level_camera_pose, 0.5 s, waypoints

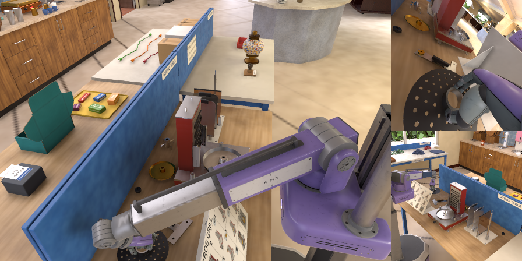R -199 919 544, -1 100 -1, 79 1 61, 44, tips 15 16 122, 24 76 123, 6 75 123, -8 28 66, -17 30 58. Base. Camera 1021, 0 59 81, 100 1 0
R450730386499600499579501561044t500500500i500500500m500500500r500500500l500500500 B500500500

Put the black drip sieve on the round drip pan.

R462703400500600500566500575029t502522495i499488498m500488497r500500498l500501500
